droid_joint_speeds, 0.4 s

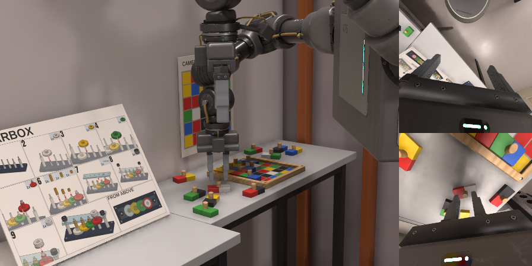R joints 85 69 -109 118 -70 -12 45, 379 -442 45, 0 0 -100, -100 -4 0, 28. L joints 130 11 -102 123 -64 31 -155, 382 64 330, 0 0 -100, 0 100 0, 110. Torso joints 771. Base. Camera 414 1119 539, 1 -97 -23, -100 0 -3

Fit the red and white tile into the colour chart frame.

[-0.07, -0.02, -0.01, -0.03, 0.07, -0.06, -0.02, 1.00, 0.00, 0.01, 0.00, 0.01, 0.00, 0.00, 0.00, 0.00, 0.000, 0.000, 0.000, 0.000]
